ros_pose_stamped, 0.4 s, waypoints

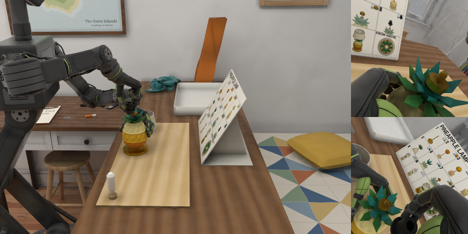R 413 -164 225, 0 0 -100, 85 53 0, 19, tips 15 30 124, 24 64 125, 7 64 125, -11 42 56, -22 42 51. L 428 -104 97, -23 -85 -47, -97 26 1, 93, tips 16 10 124, 22 -96 126, 5 -99 126, -12 -98 122, -28 -93 107. Base. Camera 458 -1341 650, 10 92 -38, 99 -11 -1
right_pose: {position: {x: 0.4128, y: -0.1644, z: 0.2254}, orientation: {x: 0.484, y: 0.875, z: 0.000, w: 0.000}}
right_gripper: {position: 0.0193}
right_thumb: {thumb_x: 0.0153, thumb_y: 0.0299, thumb_z: 0.1243}
right_index: {index_x: 0.0243, index_y: 0.0644, index_z: 0.1253}
right_middle: {middle_x: 0.0067, middle_y: 0.0640, middle_z: 0.1254}
right_ring: {ring_x: -0.0105, ring_y: 0.0424, ring_z: 0.0561}
right_little: {little_x: -0.0222, little_y: 0.0423, little_z: 0.0509}
left_pose: {position: {x: 0.4285, y: -0.1044, z: 0.0966}, orientation: {x: 0.524, y: -0.678, z: 0.311, w: 0.411}}
left_gripper: {position: 0.0928}
left_thumb: {thumb_x: 0.0156, thumb_y: 0.0104, thumb_z: 0.1236}
left_index: {index_x: 0.0222, index_y: -0.0957, index_z: 0.1257}
left_middle: {middle_x: 0.0052, middle_y: -0.0990, middle_z: 0.1264}
left_ring: {ring_x: -0.0121, ring_y: -0.0982, ring_z: 0.1221}
left_little: {little_x: -0.0278, little_y: -0.0933, little_z: 0.1075}
base: {forward: 0.0000, left: 0.0000, turn_left: 0.000}

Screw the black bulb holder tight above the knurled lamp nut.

right_pose: {position: {x: 0.4223, y: -0.1420, z: 0.2298}, orientation: {x: 0.428, y: 0.904, z: 0.002, w: 0.001}}
right_gripper: {position: 0.0043}
right_thumb: {thumb_x: 0.0171, thumb_y: 0.0469, thumb_z: 0.1194}
right_index: {index_x: 0.0219, index_y: 0.0549, index_z: 0.1225}
right_middle: {middle_x: 0.0063, middle_y: 0.0555, middle_z: 0.1224}
right_ring: {ring_x: -0.0107, ring_y: 0.0426, ring_z: 0.0560}
right_little: {little_x: -0.0218, little_y: 0.0423, little_z: 0.0507}
left_pose: {position: {x: 0.4274, y: -0.1057, z: 0.0941}, orientation: {x: 0.523, y: -0.678, z: 0.314, w: 0.409}}
left_gripper: {position: 0.0775}
left_thumb: {thumb_x: 0.0115, thumb_y: -0.0184, thumb_z: 0.1278}
left_index: {index_x: 0.0212, index_y: -0.0739, index_z: 0.1266}
left_middle: {middle_x: 0.0054, middle_y: -0.0881, middle_z: 0.1264}
left_ring: {ring_x: -0.0116, ring_y: -0.0933, ring_z: 0.1228}
left_little: {little_x: -0.0278, little_y: -0.0932, little_z: 0.1075}
base: {forward: 0.0001, left: 0.0000, turn_left: 0.000}
